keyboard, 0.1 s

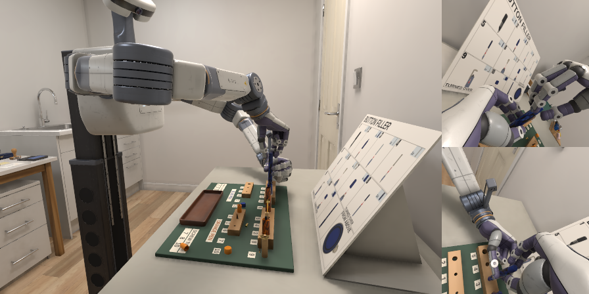R 147 169 765, -1 100 1, 85 0 53, 18, tips 15 31 124, 24 63 126, 6 63 125, -10 41 65, -21 39 59. L 151 223 769, -59 0 -81, -81 -1 59, 9, tips 16 -35 125, 24 -59 125, 6 -59 125, -10 -43 56, -22 -42 51. Base. Camera 1121, -1 18 98, 100 3 0

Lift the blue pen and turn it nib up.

R> x10 L> x9
